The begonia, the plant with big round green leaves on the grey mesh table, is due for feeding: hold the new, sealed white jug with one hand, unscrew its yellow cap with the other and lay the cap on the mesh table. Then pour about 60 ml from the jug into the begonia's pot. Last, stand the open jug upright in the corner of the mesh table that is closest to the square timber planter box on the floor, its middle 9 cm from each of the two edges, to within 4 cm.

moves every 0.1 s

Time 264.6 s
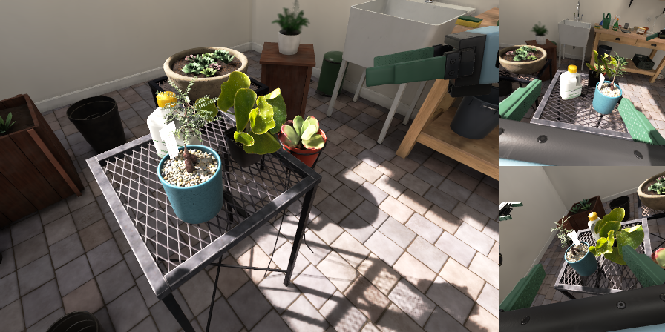C543 R538534336414533538546521586110e608573272 L382531320572526565565509425110e366570237

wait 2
L500500501
L500500504501500500500
L499501507e501502506
L499501509502499499500e502504508
L499501511502499499500e503505509
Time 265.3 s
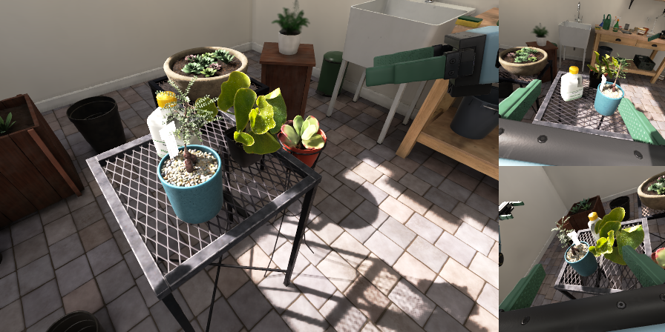C543 R538534336414533538546521586110e608573272 L381531323571524566566510425110e366571239

L500501513503499499500e503504511
L500501516503500499500e504504514
L501501519503500499500e504504516
L502501522504499499500e505505518
L503500524504499500500e506505520
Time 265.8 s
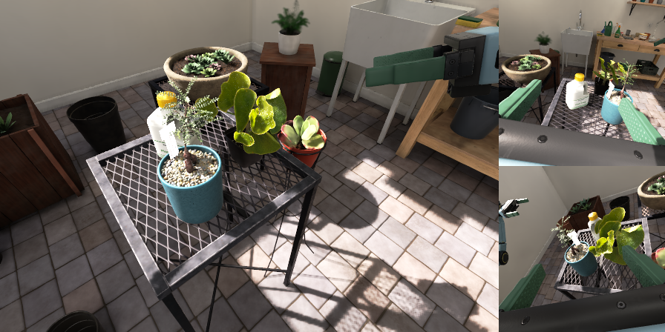C543 R538534336414533538546521586110e608573272 L381532331571519567566513426110e368573247

L505499526504499500500e506503522
L507497528505499501500e506501523
L509496531505500501500e507500526
L514498532503501500500e508498528
L523505533498504499500e509498528
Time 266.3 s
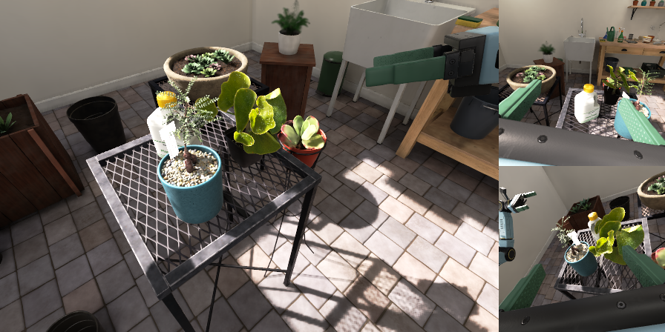C543 R538534336414533538546521586110e608573272 L386530348571514569566519427110e372573261

L534512531493507498500e510498528
L541516529490509497500e511497528
L544516527489509497500e512495527
L547516525488510499500e513493528
L549515522488510501500e512490528
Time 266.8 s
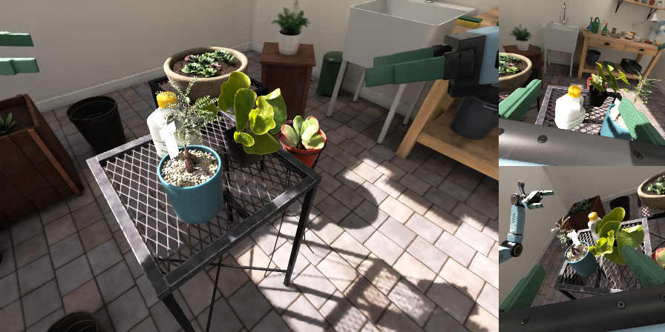C543 R538534336414533538546521586110e608573272 L408538363582522553554503416110e378571276

L550515520488509503500e513489528
L549514518488508504500e513486527
L547514515488508506500e513483526
L545514513488507508500e513481525
L543514511488506509500e513480524
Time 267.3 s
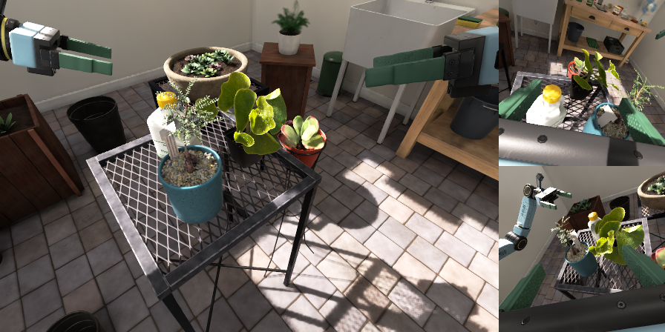C543 R538534336414533538546521586110e608573272 L434546372586540533540488409110e385563291

L539514509489505510500e512478522
L533513508490503511500e512478520
L528513507491502513500e512476519
L523512506491501514500e513476517
L517511506492500514500e511474514
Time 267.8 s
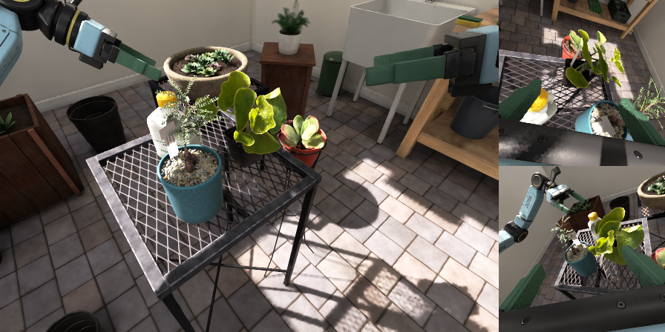C543 R538534336414533538546521586110e608573272 L451552377576563518539479410110e392550302

L512510506494499514500e510473513
L506509507495497515500e509474510
L502507507495496515500e510475509
L498505507496496514500e509476507
L494503507497495514500e507476505
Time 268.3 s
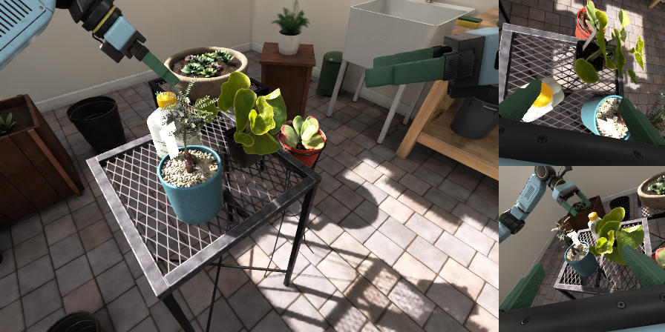C543 R538534336414533538546521586110e608573272 L454557380558580514547481414110e397537307

Re500500501 L491501506498495513500e506478504
L489500506499494512500e505479503
L488498506499494511500e506481503
L487497506499494510500e506483502
L487496506500495509500e505485501
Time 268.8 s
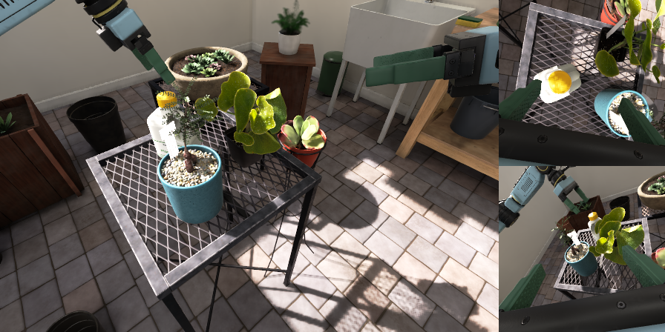C543 R538534336414533538546521586110e608573272 L449557384537592516559490420110e400526309

L488496505501496508500e503486500
L488496504500496507500e503488499
L490496503500496506500e503490500
L492497502500497504500e501492499
L495498501500498503500
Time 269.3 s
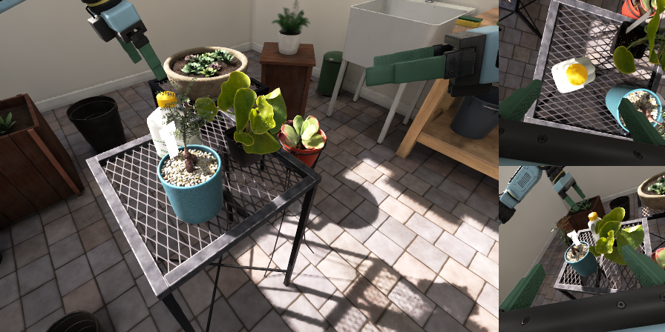C543 R538534336414533538546521586110e608573272 L442555386523596518566499425110e402520309

L497498501
hold
hold
L500502500500500500493
L502509502500500501500
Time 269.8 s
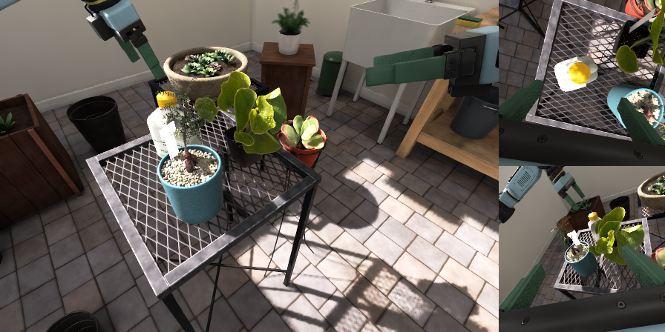C543 R538534336414533538546521586110e608573272 L442555386521596519567500426103e402519309

L503518504499500502486
L505524505498499502500
L504526505498499502491
L504527505499499502500
L505527505499499502491
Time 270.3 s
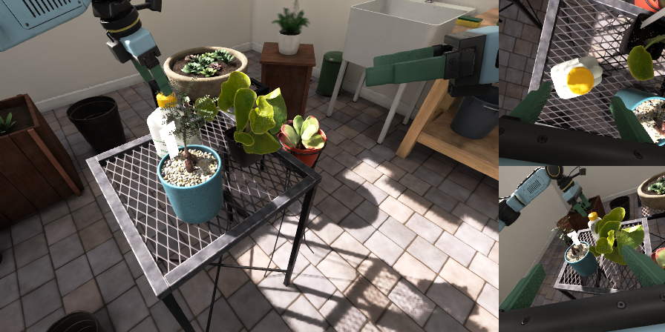C543 R538534336414533538546521586110e608573272 L444569389517597516568500427077e406524311

L505527505498499502500
L505527505498500502493
L504524505499500502500
L503520504499499502500
L501512502
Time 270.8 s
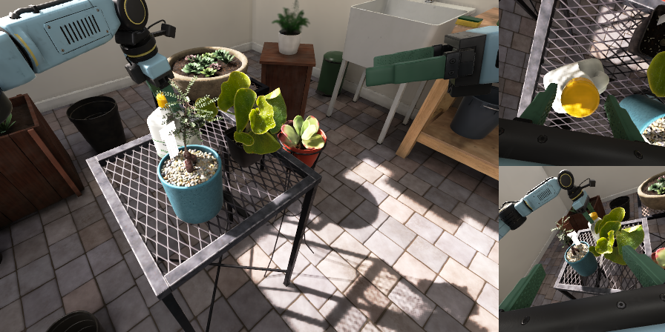C543 R538534336414533538546521586110e608573272 L446581391514598513569500428068e412530314

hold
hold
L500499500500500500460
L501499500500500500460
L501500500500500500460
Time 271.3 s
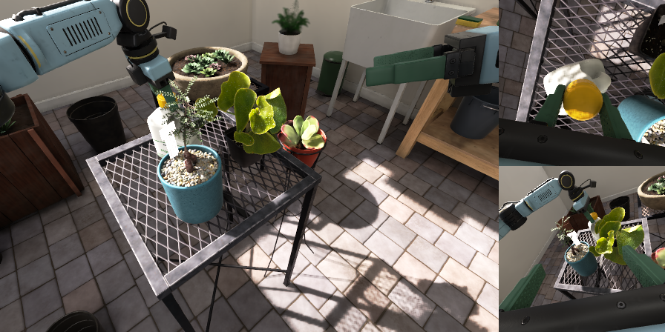C543 R538534336414533538546521586110e608573272 L446581391513598514569501428047e413530314

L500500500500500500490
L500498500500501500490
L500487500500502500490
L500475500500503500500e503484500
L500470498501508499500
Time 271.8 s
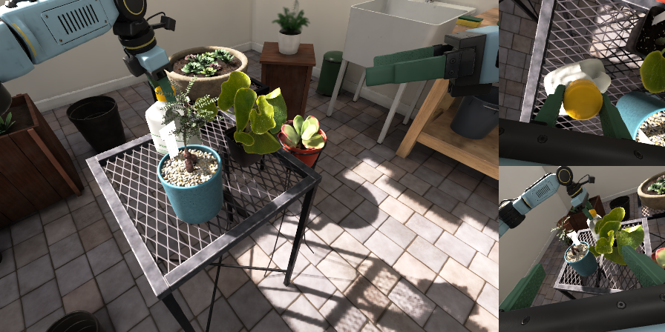C543 R538534336414533538546522586110e608573272 L446575391514598513566501425048e414528314

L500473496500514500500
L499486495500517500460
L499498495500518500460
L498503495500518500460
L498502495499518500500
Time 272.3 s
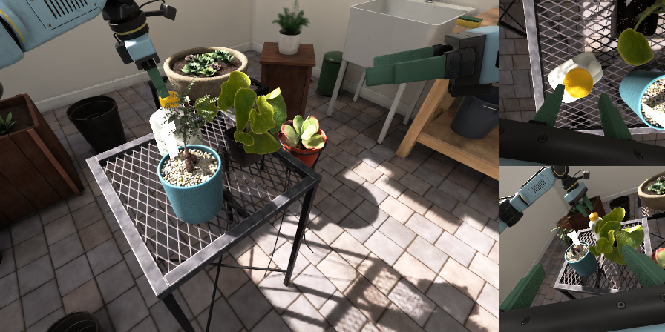C543 R538534336414533538546521586110e608573272 L446570389518598508539501408049e413525314

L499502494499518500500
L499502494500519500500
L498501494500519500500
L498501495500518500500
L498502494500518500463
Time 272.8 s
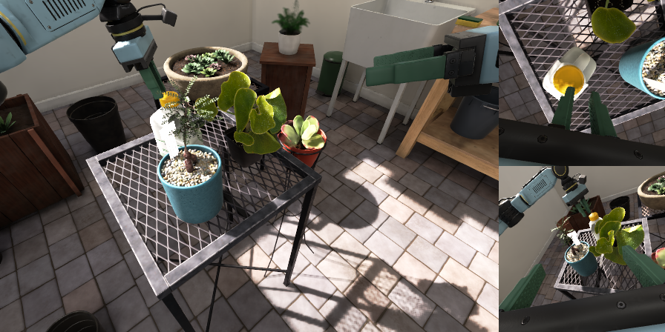C543 R538534336414533538546521586110e608573272 L445571386519598501505500400014e413526314

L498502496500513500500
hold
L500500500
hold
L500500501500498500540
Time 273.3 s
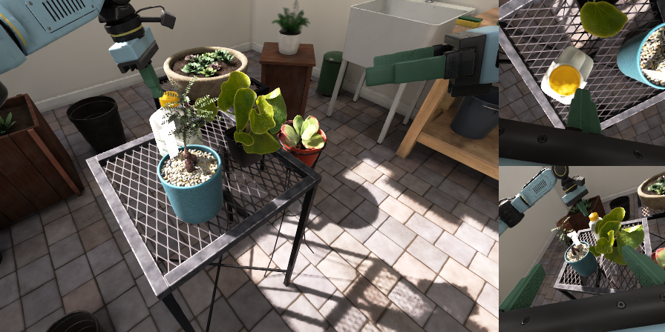C543 R538534336414533538546521586110e608573272 L444571385520598500497500400000e413526314

L501500502500494500540
L501500503500489500540
L502501505500484500540
L502501506500482500537
L502501505500482500500
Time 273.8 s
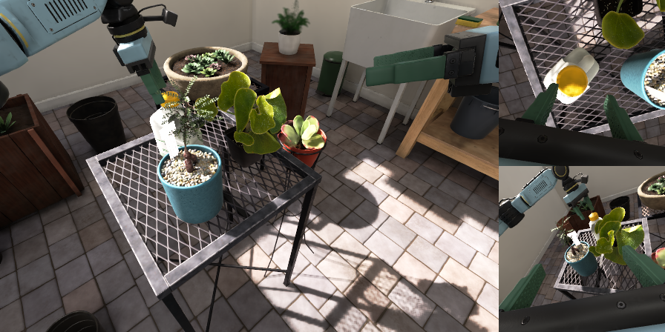C543 R538534336414533538546521586110e608573272 L445571387519598505522500402072e413527314

L502500505500482500500
L502500506500481500500
L502501506500482500500
L502502505500482500500
L502506504500484500500
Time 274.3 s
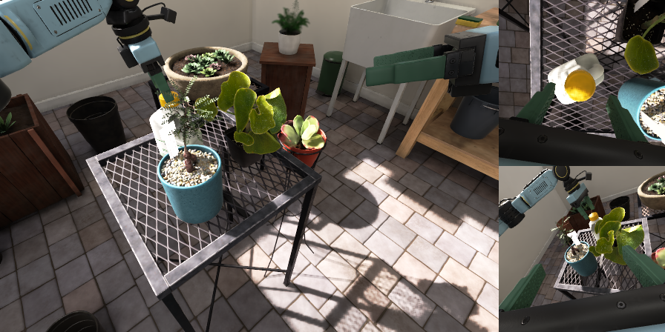C543 R538534336414533538546521586110e608573272 L446572390516598510554500416073e414527314

L503513504500488500500
L503519504500491500500
L503521504500492500500
L502517502500494500500e501504500
L501508501
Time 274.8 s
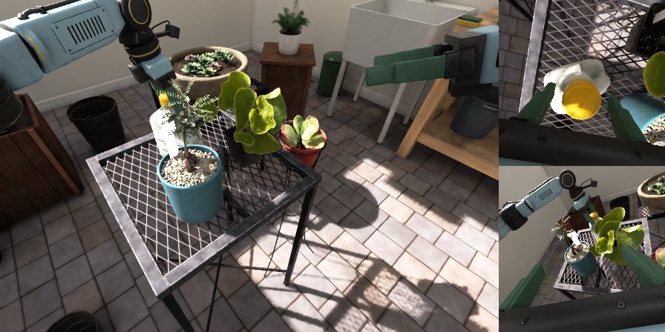C543 R538533336414533538546521586110e608573272 L448581392514598512566500425073e415530315

hold
L500499500500500500500
L500500500500500500460
L500500500500500500460
L500500500500500500460
L500500500500500500460
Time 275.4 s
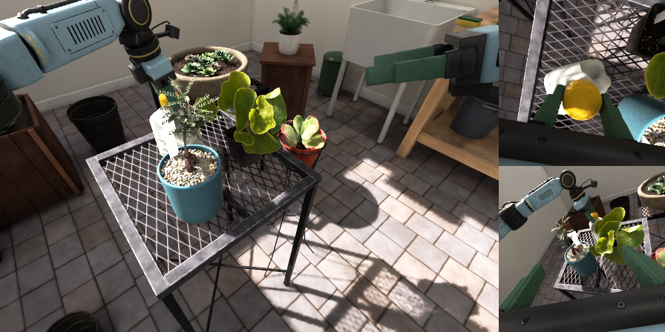C543 R538533336414533538546521586110e608573272 L448581392514598513566500425047e415530315

L500500499500500500490
L500500499500500500490
L500493500500501500490
L500481500500502500500
L501471500500506500500
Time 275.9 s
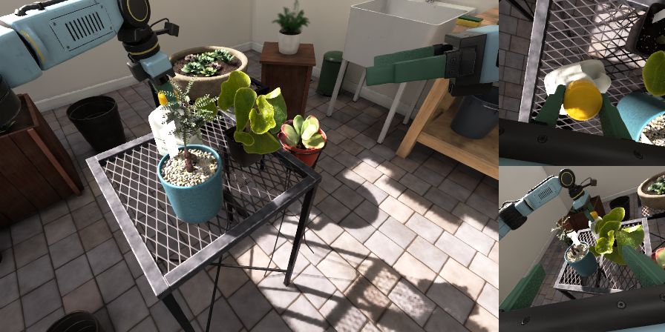C543 R538533335414533538546522586110e608573272 L448578392515598512565500424046e415529314

L500470497500511500500
L499478496500515500500
L498490495501517500500
L498498494500518500500
L498500494500518500500
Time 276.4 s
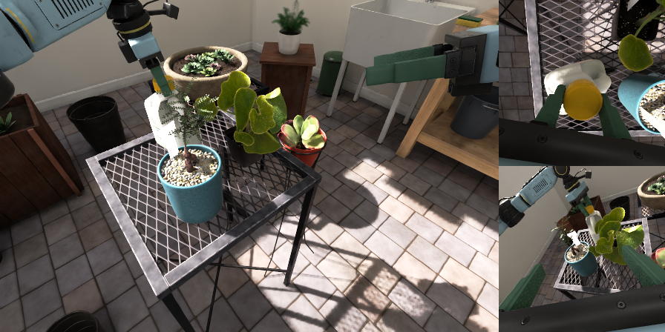C543 R538533336414533538546521586110e608573272 L447570390517598508542500409046e415525314

L499499494500518500500
L498499494500518500500
L497500494500518500500
L498500494500517500500
L498500494500517500500
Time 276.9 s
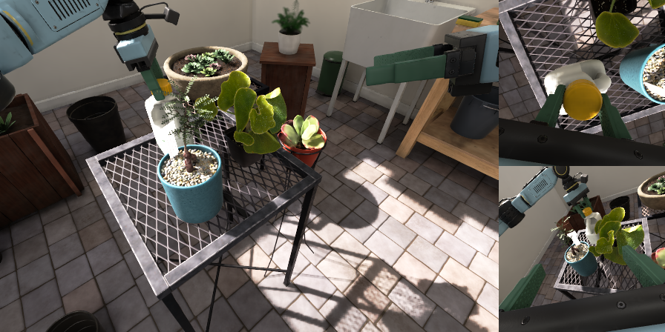C543 R538533336414533538546522586110e608573272 L446570387519598502509500400046e415526314

L497500494500518500500
L496500494500518500500
L495499493500518500500e498497500
L495499493500518500500e498497500
L495499493500518500500e497499498
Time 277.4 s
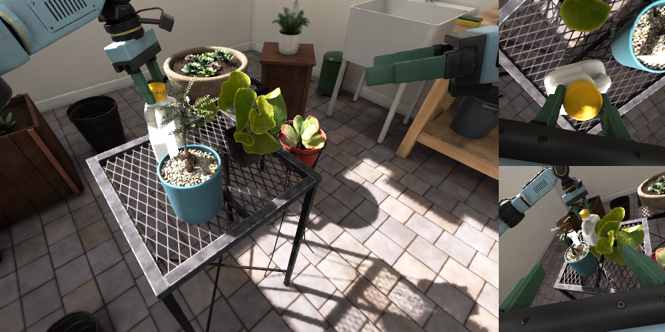C543 R538534336414533538546522586110e608573272 L444571383518598495475500403046e414527314

L494500492500517500500e496500500
L493500492499517500500e497500498
L492499493500518500500e496500498
L492499492500518500500e495500499
L491500492500518500500e494500498
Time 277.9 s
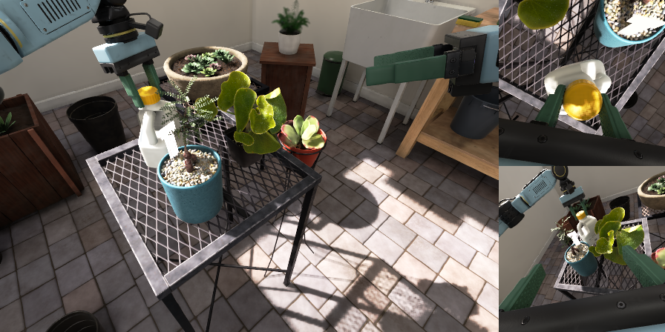C543 R538533336414533538546522586110e608573272 L440572379516598490445500417046e412527313

L491500492500518500500e494500498
L491499492500518500500e493500497
L490499491500517500500e492500498
L490500491500518500500e492500498
L489500491499518500500e493500497
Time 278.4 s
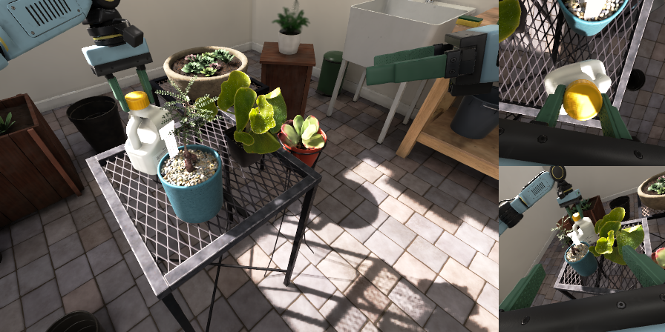C543 R538533336414533538546522586110e608573272 L435573375511598485420500440046e407527312

L490500492499518500500e493499496
L490499492500517500500
L489499492500517500500
L489501491500518500500
L491503493500516500500
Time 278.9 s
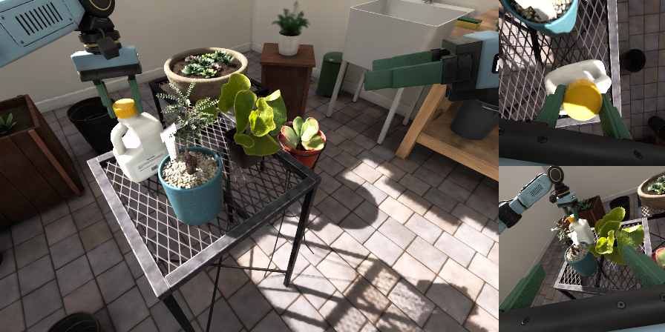C543 R538535336414533538546522586110e608574272 L429575370506598482405500470046e403529310

L494508495500512500500
L496514497500509500500
L498518499500506500500
L500516499500503500531
hold
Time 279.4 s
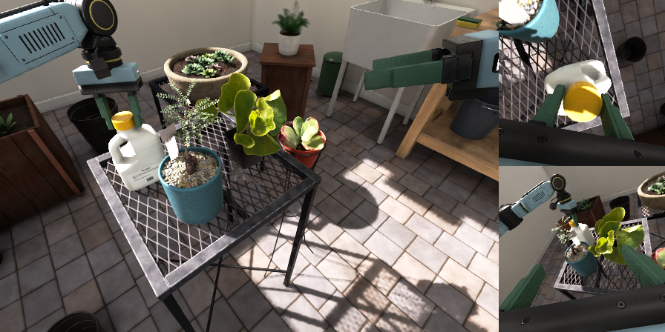C543 R538535336414533538546522586110e608574272 L427582369503598481401500485057e400533309

L500501500
hold
hold
hold
hold
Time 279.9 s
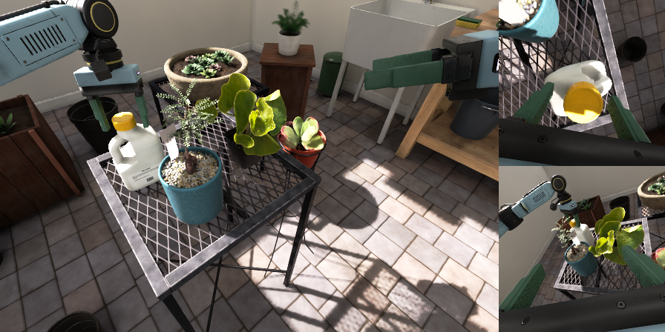C543 R538535336414533538546521586110e608574272 L427583369503598482401500485077e400533309

hold
L500488502500500500519
L499475504499499500533
L498473503499494498500
L497480501499488495500
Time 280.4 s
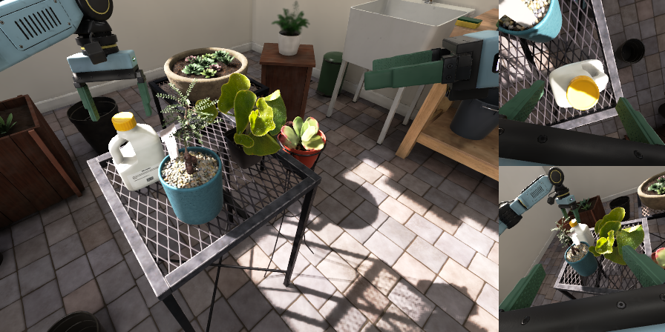C543 R538535336414533538546521586110e608574272 L427576370504598481401500483102e402529310

L497490499499484494500
L497498497499483493500
L497502497498482493500
L496502497498482493500
L497502497499483493500
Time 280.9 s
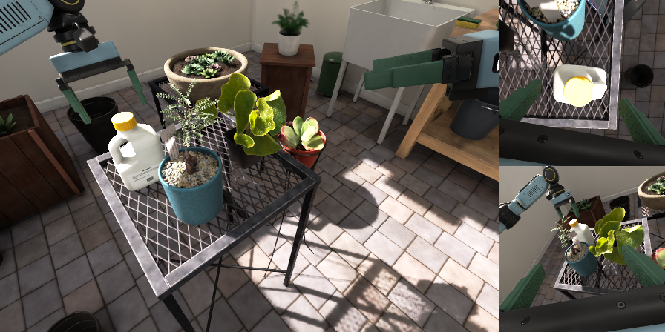C543 R538535336414533538546521586110e608574272 L425573369523596483413511451110e396531307

L497502497499483493500
L497501497499482493500
L497502497498483493500e483503488
L496502497498483493500
L496501498499483493500
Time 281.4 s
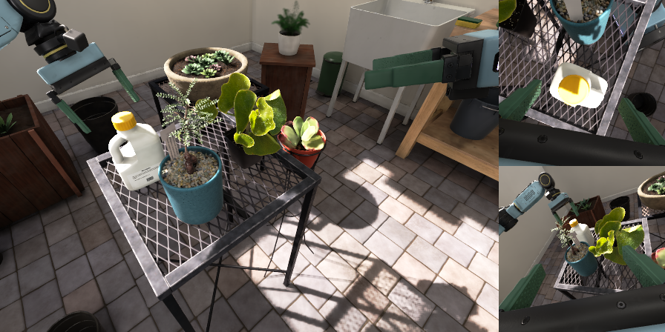C543 R538535336414533538546521586110e608574272 L423573367539592490435519426110e387533300

L496501498499482493500
L496502498499482493500
L496502498498483493500
L496501498498483493500
L496501498499483493500
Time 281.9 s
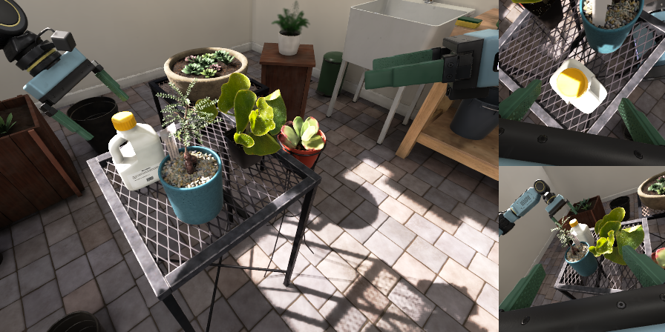C543 R538534336414533538546521586110e608574272 L421574366552586503466523409110e378537292

L495502498499483493500
L495502498499483493500
L496502499498482493500
L496502498498483492500
L496503498498484491500
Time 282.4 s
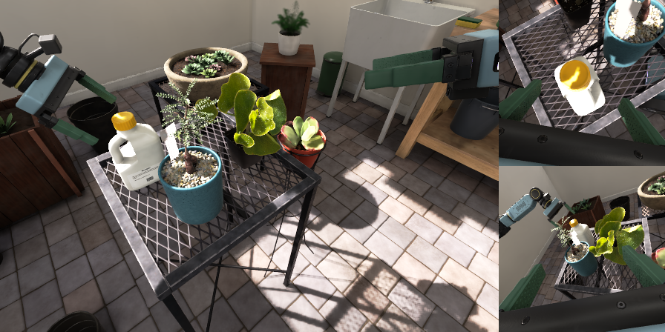C543 R538535336414533538546521586110e608574272 L419575365558579517497523403110e371539283

L495505497498484491500
L496506496498483491500
L497506496498484491500
L497507496498485490500
L496508496497485489500
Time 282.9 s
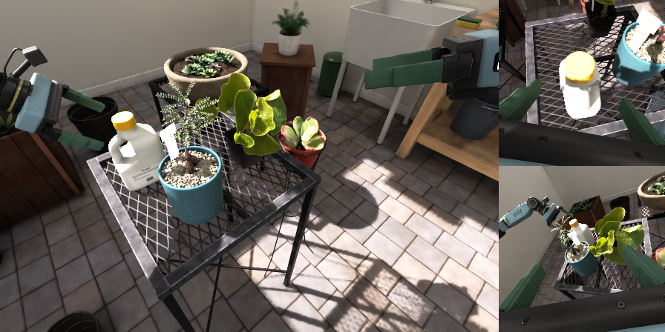C543 R538535336414533538546521586110e608574272 L417578363564569534532516407110e365540272

L496508495497485489500
L497508495498485489500
L497509495498486489500
L497508496498488491500
L498505497498491494500
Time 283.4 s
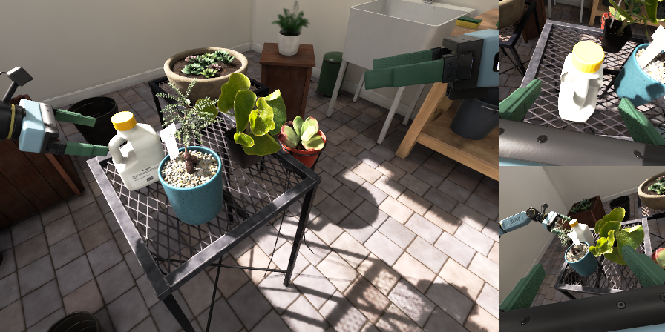C543 R538534336414533538546521586110e608574272 L415583361566558548558502418110e361540263

L499502499499495497500
hold
hold
R498496499498502501500 L504509502
R495491497496504503494 L508518505
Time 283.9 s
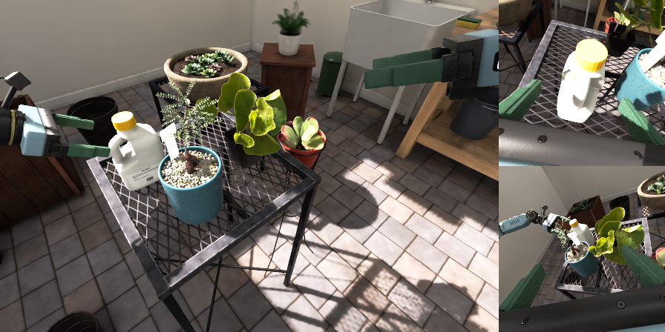C543 R538534335414533538547523585110e608574272 L416584361565557551561500421110e361540262

R492486496494506504500 L513529508e506508514
R490483495493508505493 L515535509500499500500
R489480493492508506500 L514533509
R489480493492509506495 L511530506
R489480494492509506500 L508526505
